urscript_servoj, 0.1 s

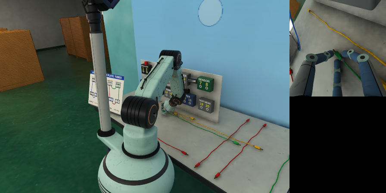R joints -22 61 91 98 36 17, 519 384 19, 15 71 -69, 15 -71 -69, 21, tips 0 -20 147, 17 10 146, -14 6 145. Torso joints 318. Base. Camera -413 -542 738, 57 71 -41, 76 -65 -7
servoj([-0.3903, 1.0631, 1.5861, 1.7054, 0.6241, 0.2997])
rq_move(217)
set_thumb([0.000, -0.020, 0.147])
set_index([0.017, 0.010, 0.146])
set_middle([-0.014, 0.006, 0.145])
set_torso([0.318])
set_base([0.000, 0.000, 0.0000])

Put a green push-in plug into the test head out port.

servoj([-0.3903, 1.0662, 1.5841, 1.7109, 0.6240, 0.2941])
rq_move(243)
set_thumb([0.000, -0.012, 0.147])
set_index([0.002, 0.002, 0.140])
set_middle([-0.012, 0.007, 0.147])
